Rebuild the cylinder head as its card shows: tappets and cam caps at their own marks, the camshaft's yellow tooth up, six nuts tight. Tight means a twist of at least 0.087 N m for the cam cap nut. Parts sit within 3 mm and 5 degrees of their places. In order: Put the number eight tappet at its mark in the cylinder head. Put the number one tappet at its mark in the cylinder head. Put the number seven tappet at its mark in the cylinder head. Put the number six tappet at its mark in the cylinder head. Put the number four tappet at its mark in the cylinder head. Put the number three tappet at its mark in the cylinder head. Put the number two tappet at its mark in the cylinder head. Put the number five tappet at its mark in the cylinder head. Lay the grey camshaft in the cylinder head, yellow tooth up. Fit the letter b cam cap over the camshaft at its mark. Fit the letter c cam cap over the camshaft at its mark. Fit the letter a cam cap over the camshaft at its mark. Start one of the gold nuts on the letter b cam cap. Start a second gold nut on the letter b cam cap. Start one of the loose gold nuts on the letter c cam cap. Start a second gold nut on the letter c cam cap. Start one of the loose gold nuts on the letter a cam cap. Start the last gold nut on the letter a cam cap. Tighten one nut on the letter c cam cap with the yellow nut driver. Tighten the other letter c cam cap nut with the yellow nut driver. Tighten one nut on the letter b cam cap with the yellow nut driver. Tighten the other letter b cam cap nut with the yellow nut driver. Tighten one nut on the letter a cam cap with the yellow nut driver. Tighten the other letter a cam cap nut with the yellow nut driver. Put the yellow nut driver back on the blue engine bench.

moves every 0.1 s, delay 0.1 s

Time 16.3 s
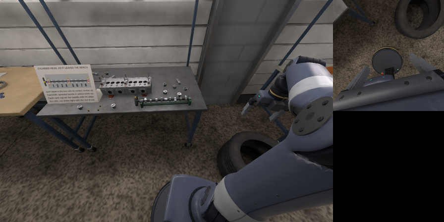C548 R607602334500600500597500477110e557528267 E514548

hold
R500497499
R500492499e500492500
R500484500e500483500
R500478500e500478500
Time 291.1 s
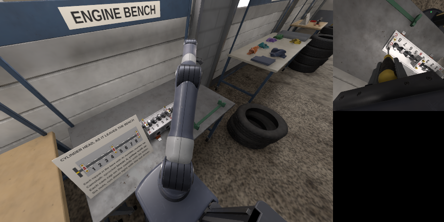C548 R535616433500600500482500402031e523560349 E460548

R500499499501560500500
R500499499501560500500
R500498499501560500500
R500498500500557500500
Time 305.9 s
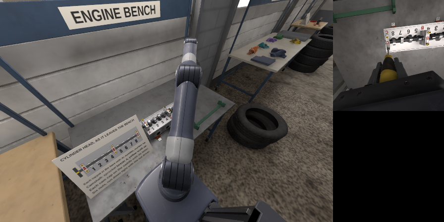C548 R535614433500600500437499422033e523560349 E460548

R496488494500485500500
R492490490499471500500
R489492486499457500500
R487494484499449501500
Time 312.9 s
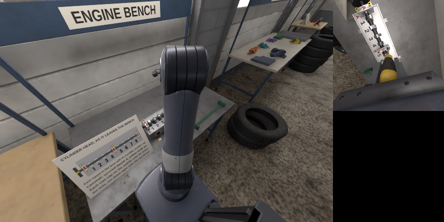C548 R501614397490599512444484582033e511531309 E460548

R496499505493547501500
R494500507492555500500
R494501508492556499500
R494502507494556498500
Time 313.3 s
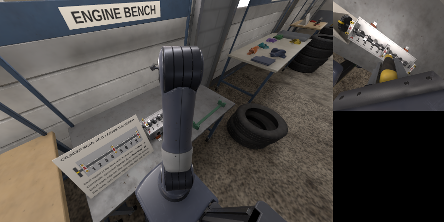C548 R499613400497600505516496599033e509533315 E460548

R495503506495557498500
R497503504498558499500
R499503501500558500500
R500500500501557500500
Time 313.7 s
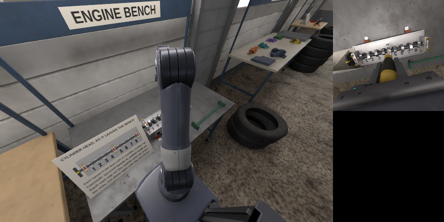C548 R497615401501600500585499553033e507535320 E460548

R500499500501556500500
R500499500501557500500
R500499500501557500500
R500499500501556500500
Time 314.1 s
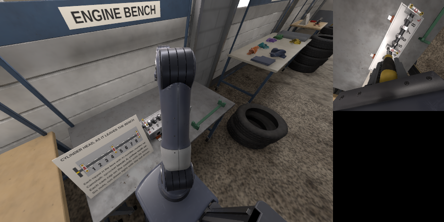C548 R497615401501600499596499471033e507536320 E460548

R500500500501556500500
R500500500501556499500
R500500501501557499500
R500500501501557500500
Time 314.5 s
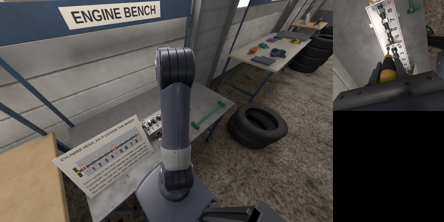C548 R497615401500600499552499415033e507536320 E460548

R501500500501557500500
R501500500501557500500
R501499500501557500500
R500499500501557499500
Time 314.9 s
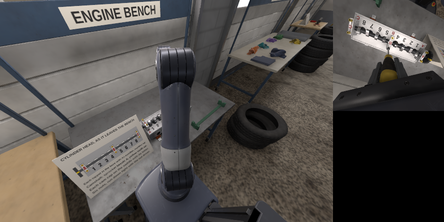C548 R497615401499600499461499408033e507536321 E460548

R500499500501557499500
R501499500501556500500
R502499501501552500500
R502499501501533500500
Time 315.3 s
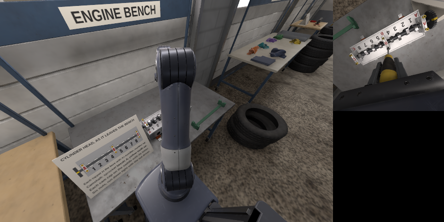C548 R497615402499600500406499466033e507536321 E460548

hold
hold
hold
R501500500500500499512
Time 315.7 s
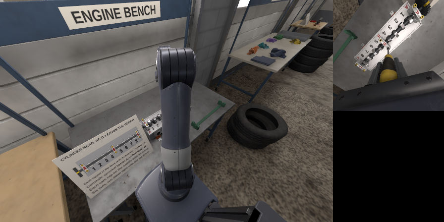C548 R497615402499600499403499476033e507536321 E460548

hold
R500500499501500500500
hold
R499499499500488500500
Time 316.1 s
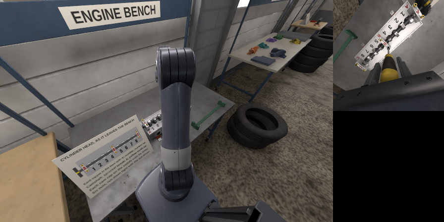C548 R497615402499600500403499476045e507536321 E460548

R500500499500466499500
R500501499500450499500
R500501499500443500500
R500501499500443500500
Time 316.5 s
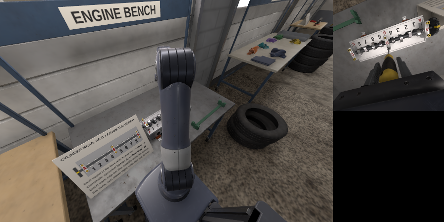C548 R497616402500600499437500423045e507536321 E460548

R501501499500443500500
R500500499500444500500
R500500499500443500500
R500499499500443500500
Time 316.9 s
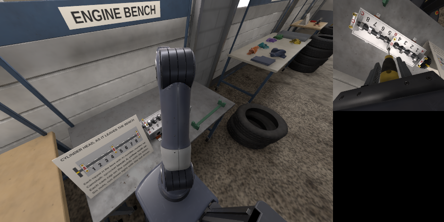C548 R497616402501600500506500400045e507536321 E460548

R501499499500443500500
R501499499500444500500
R500500499499444500500
R500500500499443500500
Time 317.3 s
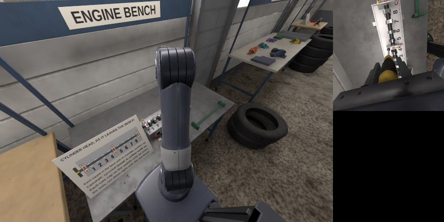C548 R497616401501600500585499447045e507536320 E460548

R500500500500443500500
R501499499500444500500
R500499499500445500500
R500500500499443500500
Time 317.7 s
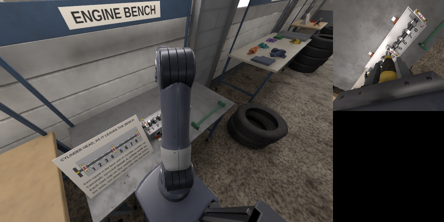C548 R497616402501600500599499517045e507536320 E460548

R500500499499442500500
R500499499500444500500
R501499499500443500500
R501500499500444500500
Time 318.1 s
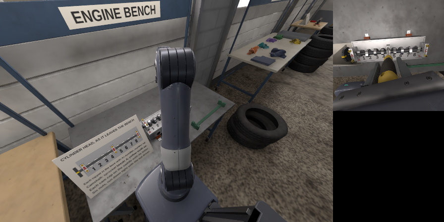C548 R497616402501600500543500590045e507536320 E460548

R500500500500443500500
R500499500500444500500
R500499499500443500500
R500500499500442500500
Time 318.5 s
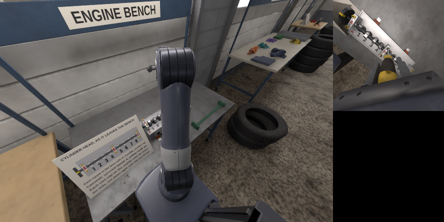C548 R497616402500600500470500596045e507536320 E460548

R500500499500444500500
R501500499500444500500
R501499499500443500500
R500499500500455500500
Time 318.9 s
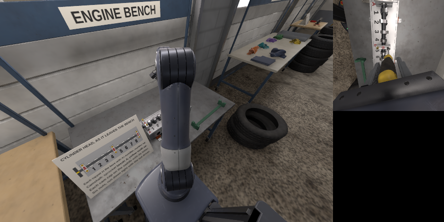C548 R497616401500600500405500531045e507536320 E460548

R500499500500478500500
hold
hold
R500500499500501500460
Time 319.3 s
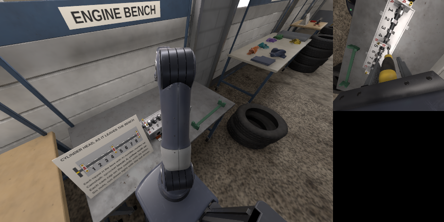C548 R497616402500600500401500512045e507536320 E460548

R500500499500500500460
R500500499500500500460
R500499499500500500467
hold
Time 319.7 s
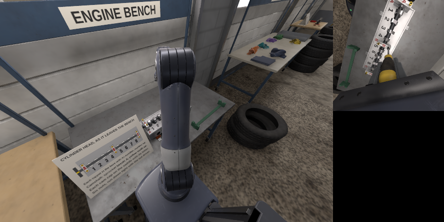C548 R497616401500600500401500512029e507536320 E460548

hold
R501499500500504500500
R501499500500525500500
R501499499500547500500
R500499499500558500500
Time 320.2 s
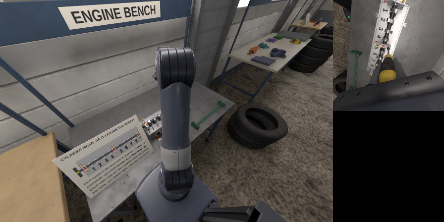C548 R497616401500600500412500547029e507536320 E460548

R500499499500560500500
R500499500500561500500
R500499500501560500500
R500499500501560500500
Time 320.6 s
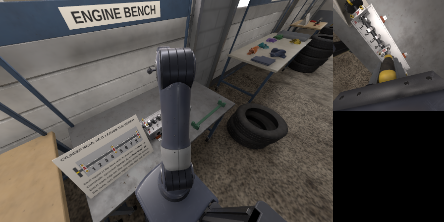C548 R497616401500600499481501598029e507536321 E460548

R500499500501560500500
R500499500501560500500
R500499500501560500500
R500499500501560500500
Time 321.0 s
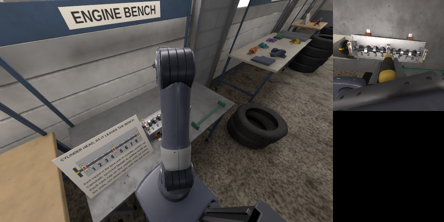C548 R497616401500600499565500576029e507536321 E460548

R500499500501559500500
R501499500501561500500
R501499500501560500500
R501499500501559499500
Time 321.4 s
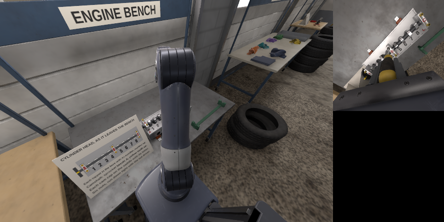C548 R497616401500600499600500497029e507536321 E460548

R500499500501560499500
R501499500501560499500
R501499500501560499500
R501499500501560499500
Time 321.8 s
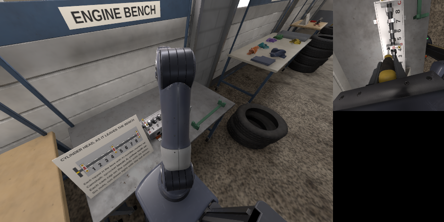C548 R497616401500600499560500420029e507536321 E460548

R501499500501559499500
R501499499501559499500
R501499499501559499500
R500499500501560499500
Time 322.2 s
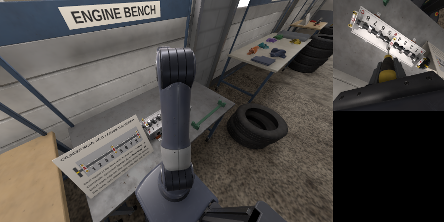C548 R497616401500600500476500403029e507536320 E460548

R500499500500561499500
R501499500501561499500
R501499499501555500500
R501499499501535500500
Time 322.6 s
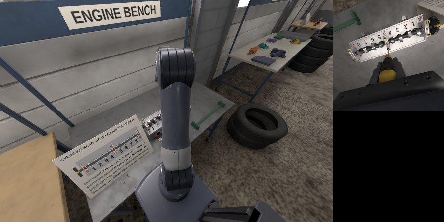C548 R497616401500600500410500456029e507536320 E460548

R500499500500512499500
R500499500500502499500
hold
R501499499501500500516
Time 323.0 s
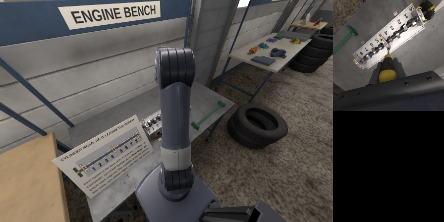C548 R497616402500600499406500467029e507536321 E460548

hold
hold
hold
R500500499500496500500
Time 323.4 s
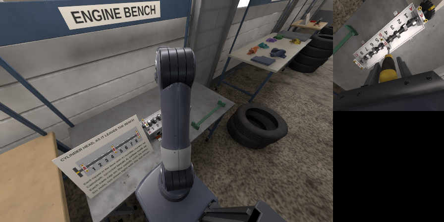C548 R497616402500600500406500467045e507536320 E460548

R500500499500475500500
R500499500500453500500
R500499500500442500500
R501500499500440500500
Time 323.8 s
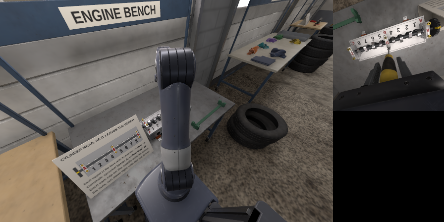C548 R497616402500600500439500420045e507536320 E460548

R501500499500440500500
R500499499500440500500
R500499499499439500500
R500500499499441500500
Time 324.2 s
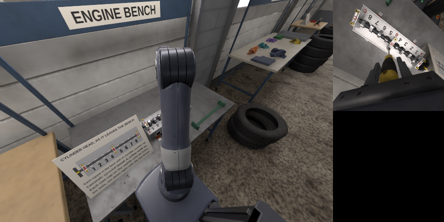C548 R497616401500600500525500403045e507536320 E460548

R501500500500440500500
R500499500500440500500
R500499499500439500500
R500500499500440500500
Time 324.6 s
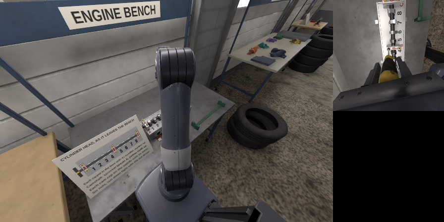C548 R497616402500600500592500460045e507536320 E460548

R501500499500441500500
R501499500500440500500
R500499500499439500500
R500500499499440500500
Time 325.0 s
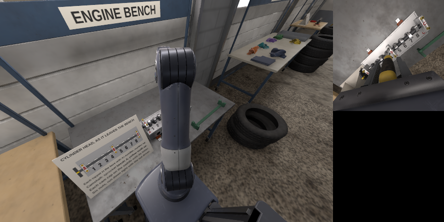C548 R497616402500600500589500546045e507536320 E460548

R500500499500440500500
R500499499500440500500
R500499499500440500500
R500500500500440500500
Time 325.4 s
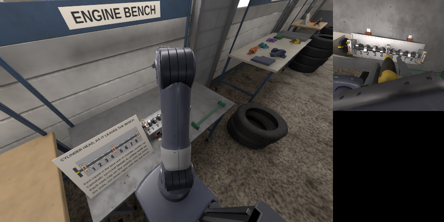C548 R497616401500600500520500598045e507536320 E460548

R501500499500440500500
R501500499500440500500
R500499499500440500500
R500499500500440500500
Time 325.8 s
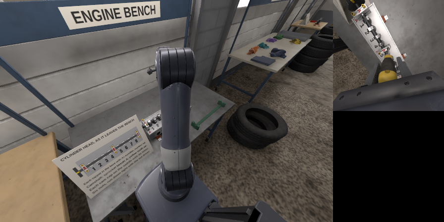C548 R497616401500600500436500577045e507536320 E460548

R500499500500439500500
R501500499500443500500
R501500499500465500500
R500499499500488500500
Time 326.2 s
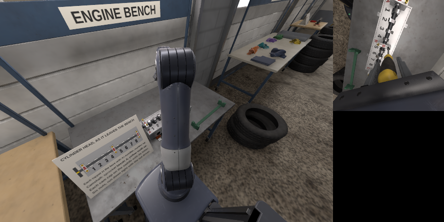C548 R497616401501600500401501512045e507536320 E460548

hold
hold
R501500500500500500460
R501500500500500500460
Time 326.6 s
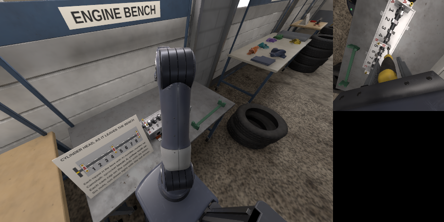C548 R497616402501600500401501511041e507536320 E460548

R500500499500500500460
R500499499
R500499499500504500500
R500499499500525500500
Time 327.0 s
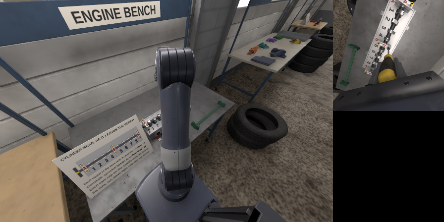C548 R497616402501600500401501513031e507536320 E460548

R500499499500547500500
R500499499501558500500
R500499500501560501500
R500499500501559501500
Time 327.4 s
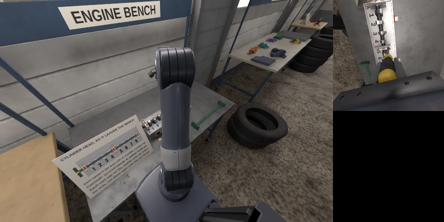C548 R497616401501600500439501579031e507536320 E460548

R500499500501560500500
R500499500501560500500
R500499500501560500500
R501499500501561500500
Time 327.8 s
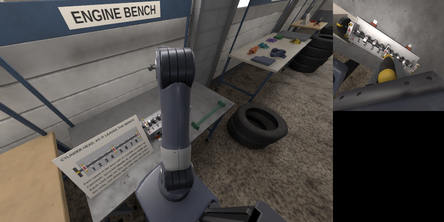C548 R497616401501600499524501597031e507536321 E460548

R501499500501560500500
R501499500501561500500
R500499500501560499500
R500499500501561499500
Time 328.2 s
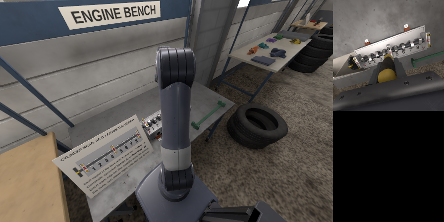C548 R497616401500600499591500542031e507536321 E460548

R501499500501560499500
R501499500501561500500
R501499500501560500500
R500499500501560499500
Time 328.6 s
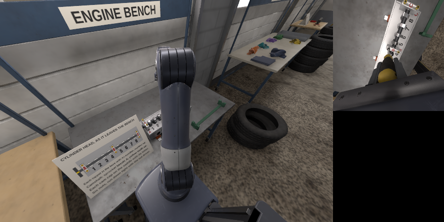C548 R497616401500600499589500455031e507536321 E460548

R500499500501560499500
R500499499501561500500
R501499499501560500500
R501499500501561500500
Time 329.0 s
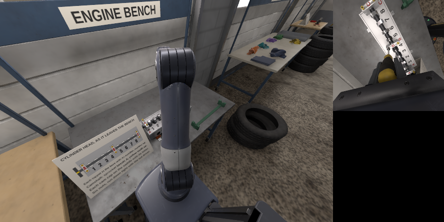C548 R497616401500600500520500402030e507536320 E460548

R500499500501560500500
R500499500501560500500
R500499500501560499500
R500499500501560500500
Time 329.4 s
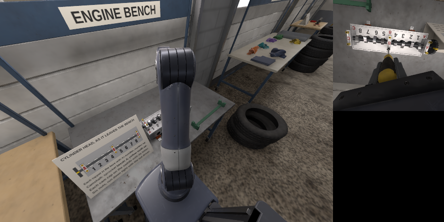C548 R497616401500600499437500422030e507536321 E460548

R501499500501556500500
R501499499501536500500
hold
hold
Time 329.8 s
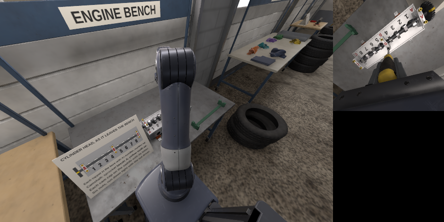C548 R497616401500600500406500466030e507536320 E460548

R500499500
R500499500500500500514
hold
hold
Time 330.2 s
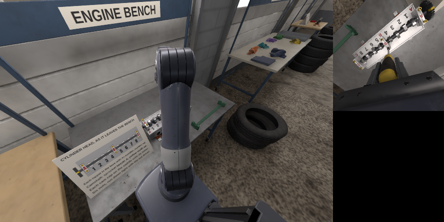C548 R497616402500600500406500466044e507536321 E460548

hold
R501499499500496500500
R500499499500476500500
R500500499500454500500
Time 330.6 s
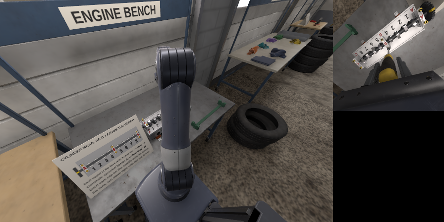C548 R497616401500600500412500453044e507536320 E460548

R500500499500444500500
R501500500500443500500
R500499500500441500500
R500499499500442500500
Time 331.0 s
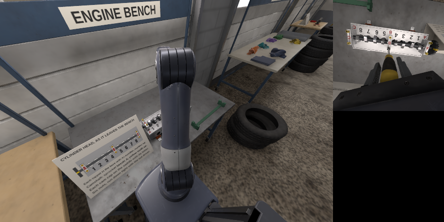C548 R497616402500600500478500403044e507536321 E460548

R500499499500442500500
R501500499500441500500
R501500500500442500500
R500500499500441500500
